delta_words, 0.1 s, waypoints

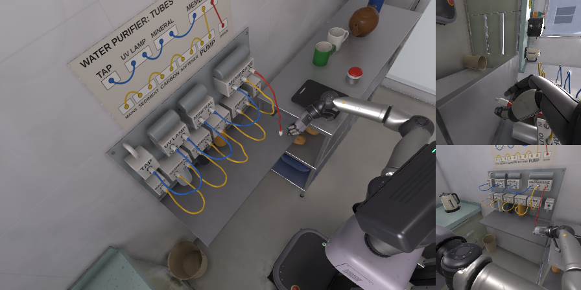R 186 918 605, -58 76 28, -52 -7 -85, 16, tips 12 19 105, 13 59 106, 5 36 62, -8 34 55. Base. Camera 1786, -13 85 51, 99 15 0

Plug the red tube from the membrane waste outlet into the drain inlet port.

R left 38 down 6 tipleft 2 close 1t500500500i500501500m500500500r500500500 B500500500
